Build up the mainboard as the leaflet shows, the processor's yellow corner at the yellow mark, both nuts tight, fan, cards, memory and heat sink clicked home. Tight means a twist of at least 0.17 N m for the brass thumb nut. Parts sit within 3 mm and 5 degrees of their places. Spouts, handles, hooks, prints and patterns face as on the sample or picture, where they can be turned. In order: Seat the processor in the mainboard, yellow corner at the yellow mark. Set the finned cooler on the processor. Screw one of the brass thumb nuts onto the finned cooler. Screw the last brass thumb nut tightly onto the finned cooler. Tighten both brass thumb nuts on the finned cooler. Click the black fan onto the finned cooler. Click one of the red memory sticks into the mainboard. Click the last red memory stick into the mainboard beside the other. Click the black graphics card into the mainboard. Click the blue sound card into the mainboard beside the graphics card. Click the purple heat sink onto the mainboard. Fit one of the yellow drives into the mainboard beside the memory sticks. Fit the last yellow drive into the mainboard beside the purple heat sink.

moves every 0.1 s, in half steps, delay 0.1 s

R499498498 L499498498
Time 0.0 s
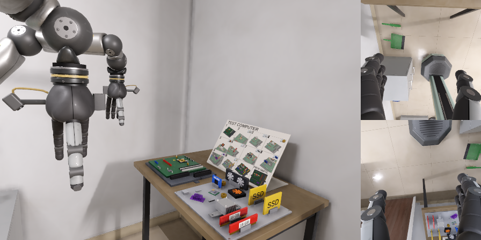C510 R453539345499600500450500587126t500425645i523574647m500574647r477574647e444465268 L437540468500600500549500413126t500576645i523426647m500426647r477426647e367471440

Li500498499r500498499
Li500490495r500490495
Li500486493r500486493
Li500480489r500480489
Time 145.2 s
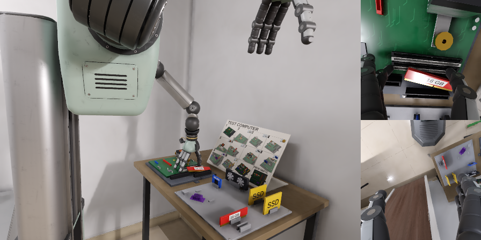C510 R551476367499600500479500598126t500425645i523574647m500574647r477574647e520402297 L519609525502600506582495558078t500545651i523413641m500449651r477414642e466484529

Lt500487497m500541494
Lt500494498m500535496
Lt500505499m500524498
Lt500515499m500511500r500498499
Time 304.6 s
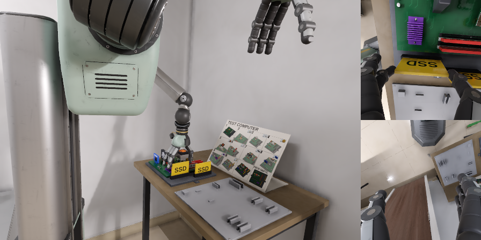C510 R552476368499600500479500598126t500425645i523574647m500574647r477574647e521402296 L505599504500600501585500553095t500559645i523422645m500447647r477421645e454480530

L498508497
L499506496
L499506498
L499506498
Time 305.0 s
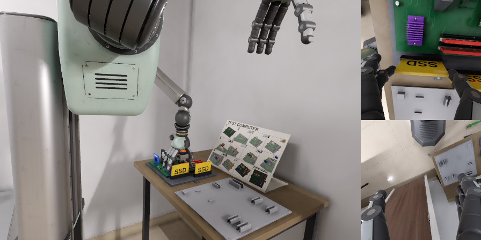C510 R552476368499600500479500598126t500425645i523574647m500574647r477574647e520402296 L505601504500600501585500553095t500559645i523422645m500447647r477421645e455481530

L499498498
L499496498
hold
hold
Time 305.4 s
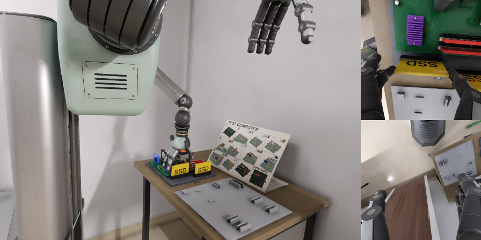C510 R552476368499600500479500598126t500425645i523574647m500574647r477574647e521402296 L505601504500600501585500553095t500559645i523422645m500447647r477421645e455481530

hold
hold
Lt500490501m500515500r500501500
L499496498t500496500m500506500
L497486500t500501500m500499500r500499500
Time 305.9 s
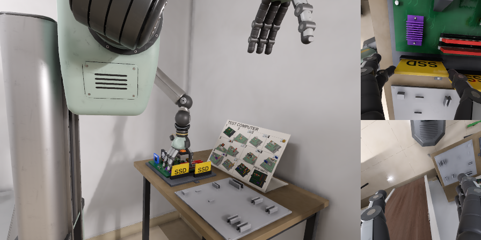C510 R552476368499600500479500598126t500425645i523574647m500574647r477574647e520402296 L505601504500600501585500553095t500559645i523422645m500446647r477422645e455481530

L498472497r500499500
L498456494t500501500
L497444492t500501500m500499500
L497440482t500503501m500498501
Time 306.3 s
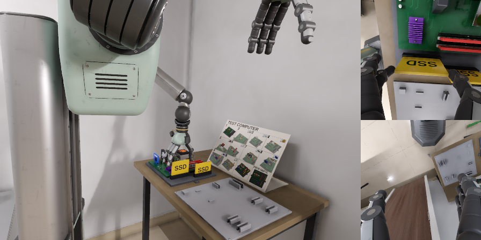C510 R552476368499600500479500598126t500425645i523574647m500574647r477574647e520402296 L505592504500600501585500553099t500561645i523422645m500445647r477421645e450478530

L497438470i500494497m500496500r500495497
L496438452t500504500i500486492m500494500r500487492
L495440435500500500500i500484490r500485491
L496444427i500487491r500484490
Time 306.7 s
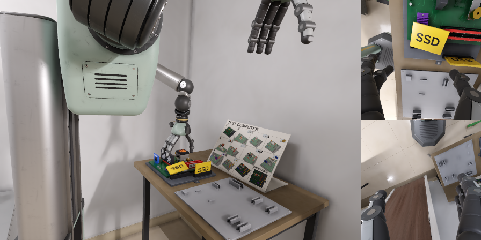C510 R552476368499600500479500598126t500425645i523574647m500574647r477574647e521402296 L504579494500600501585499553108t500565646i523411639m500439647r477411639e449477530

L494454431t500500499i500489492m500498500r500488491
L495464448r500492494
L495478468
L498490484i500496497r500496496
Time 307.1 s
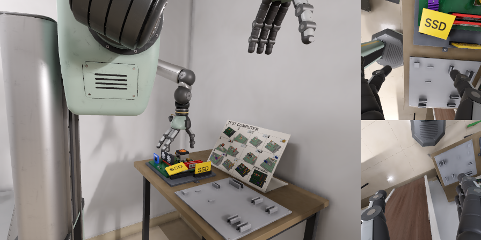C510 R552476367499600500479500598126t500425645i523574647m500574647r477574647e521402296 L504571483500600501585499553110t500565645i523401632m500437647r477400632e455477530

Lr500497497
hold
Li500499499r500496496
Lr500496496
L498498497
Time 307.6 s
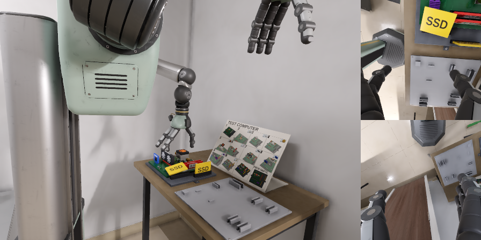C510 R552476368499600500479500598126t500425645i523574647m500574647r477574647e521402296 L504571482500600501585500553109t500564645i523398629m500437647r477400632e455477530

hold
L495498496
hold
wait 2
L498504504498500497500t500502500m500498499
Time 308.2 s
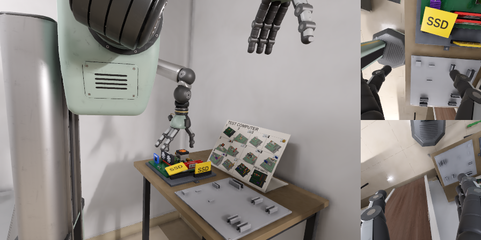C510 R552476368499600500479500598126t500425645i523574647m500574647r477574647e521402296 L503571482500600501585500553109t500564645i523397629m500437647r477400632e455477530

L496510511494502492500
L493518523490506487500m500498500
L490526533488508481500
L489532541484508477500
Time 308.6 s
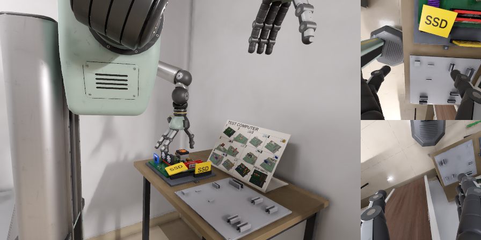C510 R552476367499600500479500598126t500425645i523574647m500574647r477574647e520402296 L503574486507600495586497551114t500566645i523397629m500435646r477400632e440475529

L488534547482510476500e398482476
L490534549480510475500e417488478
L491536547480508475500e442490481
L490536546482506476500e465494487
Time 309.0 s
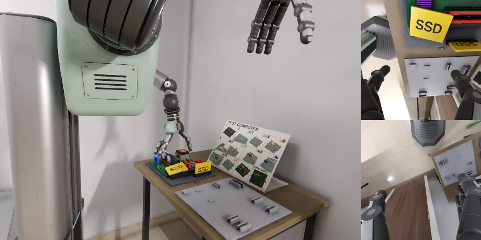C510 R551475368499600500479500598126t500425645i523574647m500574647r477574647e520402296 L501582496523595481588488546114t500567645i523397629m500435647r477400632e423472524

L490536546480506478500
L490538546480506478500
L489542541482504481500
L492544532486504485500
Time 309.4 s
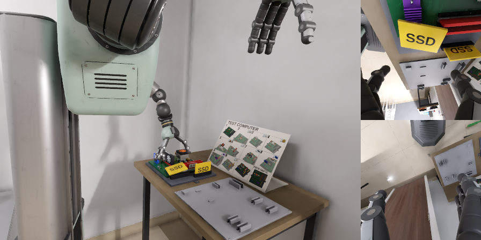C510 R552476368499600500479500598126t500425645i523574647m500574647r477574647e521402296 L499591506537586466587480544114t500567645i523397629m500435647r477400632e423472524

L496544521490502490500
L497536510494500495500
L497526502
L498514497
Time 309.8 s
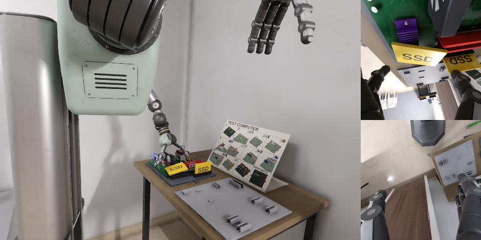C510 R552476368499600500479500598126t500425645i523574647m500574647r477574647e521402296 L499600510542581459587478545114t500567645i523397629m500435647r477400632e430475527

hold
hold
hold
hold
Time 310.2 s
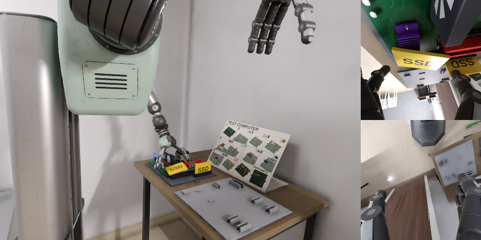C510 R552476368499600500479500598126t500425645i523574647m500574647r477574647e521402296 L499601510542581459587478545114t500567645i523397629m500435647r477400632e431475527

hold
hold
L502498499
hold
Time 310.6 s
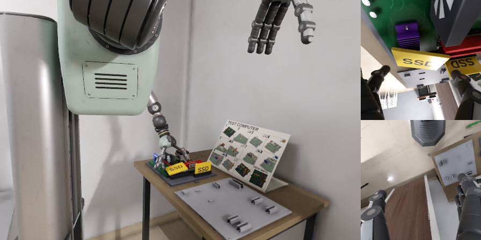C510 R552476368499600500479500598126t500425645i523574647m500574647r477574647e521402296 L499601510542581459587478545114t500567645i523397629m500435647r477400632e431475527

hold
hold
L499500498e509498505
L499504498499502498500e516500505
L498508497e516504505
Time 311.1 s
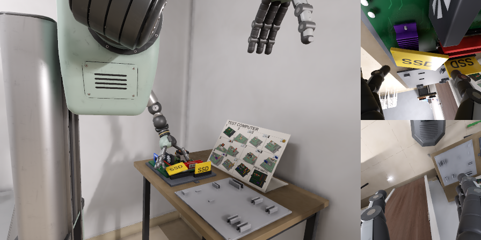C510 R552476368499600500479500598126t500425645i523574647m500574647r477574647e521402296 L499602510542581459587478545114t500567645i523397629m500435647r477400632e433475527

L499510498e515506503
L498510497499500498500e514504505
L498510497
L498510497500502497500t500498500m500501500r500497498
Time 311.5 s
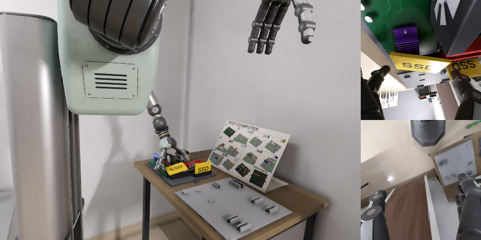C510 R552476368499600500479500598126t500425645i523574647m500574647r477574647e521402296 L499604510542580458587478544114t500567645i523397629m500435647r477400632e436476528

L499510498500502497500t500492502i500502502m500509502r500498498
L499510498499502498500t500498501i500500501m500501500r500498498
L499508498t500496501m500506501
L498506497499500498500t500489502i500504503m500516502r500504503
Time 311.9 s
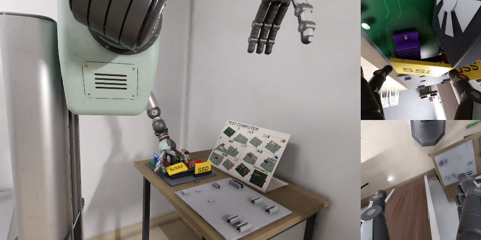C510 R552476368499600500479500598126t500425645i523574647m500574647r477574647e521402296 L499607510543579457587477543106t500563646i523397629m500439648r477398630e439478529

Lt500481501i500506505m500528501r500506505
Lt500504499i500497497m500494498r500499499
L499498498t500507498i500496497m500490497
Lt500508498i500496497m500489497
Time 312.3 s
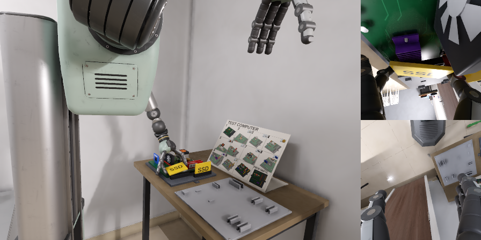C510 R552476368499600500479500598126t500425645i523574647m500574647r477574647e521402296 L499607510543579456587476543099t500560646i523403634m500443648r477401632e439478529

Lt500504499i500496496m500494499
Lt500494500i500497497m500504500
Lt500490500m500509500
Lt500493500m500512500
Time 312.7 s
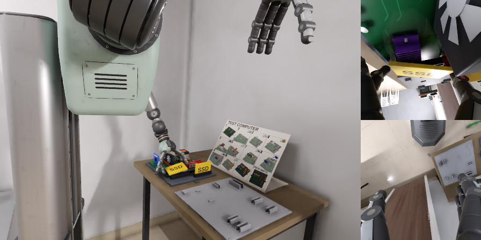C510 R552476368499600500479500598126t500425645i523574647m500574647r477574647e521402296 L499607510543579456587476543106t500562645i523401632m500438646r477398630e439479529

Lt500498500m500506500
Lt500503501m500504501
Lt500497501i500498498m500509501r500502502
Lt500491502i500502501m500515502r500506505
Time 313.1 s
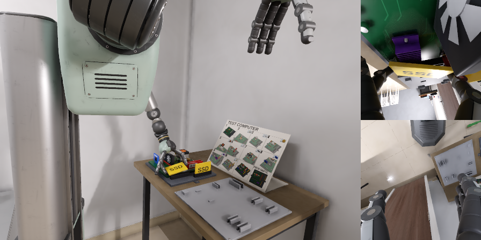C510 R552476368499600500479500598126t500425645i523574647m500574647r477574647e521402296 L499607510543579456587476543099t500561645i523401632m500444646r477398629e439479529

Lt500488502i500505504m500516501
Lt500487501i500506504m500518500r500506505
Lt500486501i500504503r500506505
Li500502501r500507505
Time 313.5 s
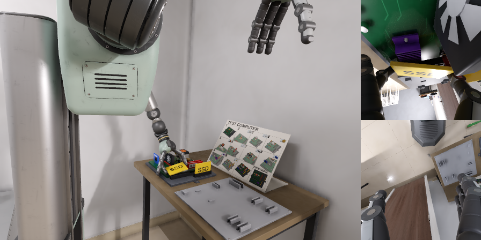C510 R552476368499600500479500598126t500425645i523574647m500574647r477574647e521402296 L499607510543579456587476543095t500559646i523409639m500446647r477404635e439478529

Lt500488501r500507505
Li500499500m500519500r500506504
Lr500506504
hold
